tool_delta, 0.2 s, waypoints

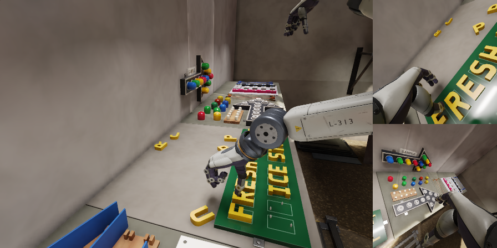R 488 -48 1015, 0 100 0, -25 0 97, 96, tips 15 -12 123, 21 106 124, 4 106 125, -13 107 122, -28 104 102. L 97 355 473, 0 100 -1, 78 -1 -63, 50, tips 15 -14 124, 23 -79 125, 6 -79 125, -10 -40 66, -21 -39 59. Base. Camera 413, -1 34 94, 100 3 0

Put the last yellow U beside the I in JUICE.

R501501500 L456489502500500522499t500500500i500500500m500500500r500500500l500500499 B500500500
